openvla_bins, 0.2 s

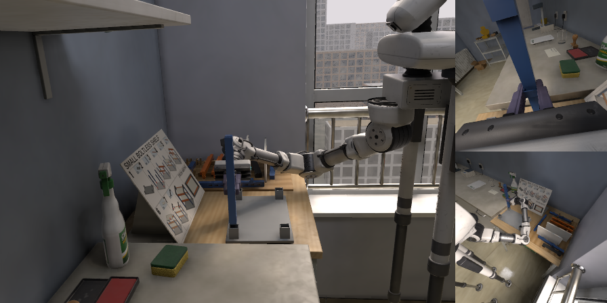R 11 111 1087, -5 55 -83, -100 3 8, 22. Base. Camera 579, -5 -96 -28

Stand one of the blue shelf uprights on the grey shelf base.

129 130 128 126 130 129 25 128 128 128
